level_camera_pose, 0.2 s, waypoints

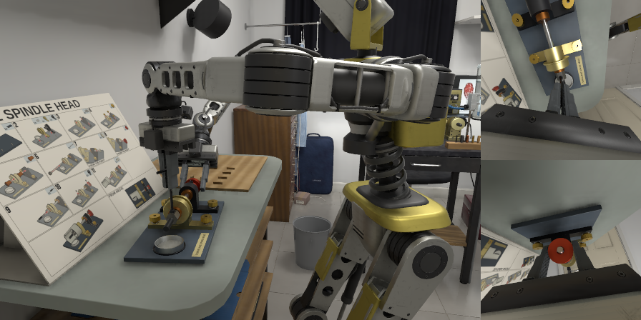R -133 305 878, -7 65 -75, 100 2 -8, 43. L -149 227 683, 0 100 0, 83 0 -56, 4. Base. Camera 1229, -1 26 97, 100 2 0
R467576469493565425600502492043 L463557421500600500583500444004 B500500500

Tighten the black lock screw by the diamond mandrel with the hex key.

R467576470493565425600502492033 L463557421500600500546500411000
